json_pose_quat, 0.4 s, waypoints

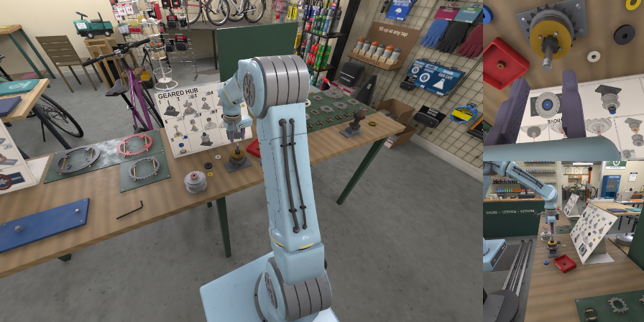R 584 -67 160, 0 0 -100, 0 100 0, 37. Camera 13 151 640, 65 -29 -71, -41 -91 0
{"arm": {"position": [0.584, -0.067, 0.160], "rotation": [0.001, 0.000, -1.000, -0.002], "gripper": 0.037}}

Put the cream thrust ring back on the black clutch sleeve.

{"arm": {"position": [0.636, -0.025, 0.130], "rotation": [0.003, -0.001, -1.000, -0.003]}}
